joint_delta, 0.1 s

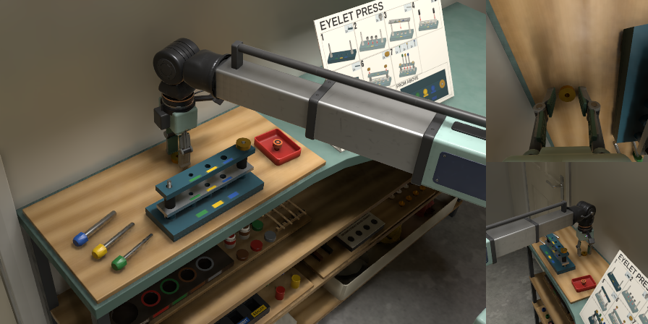R joints -17 86 167 167 0 -86 115, 809 230 33, 0 0 -100, -99 14 0, 40. Torso joints 641. Camera 59 795 842, 53 -54 -66, -67 -74 7

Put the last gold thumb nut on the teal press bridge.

R500500500500500500500478
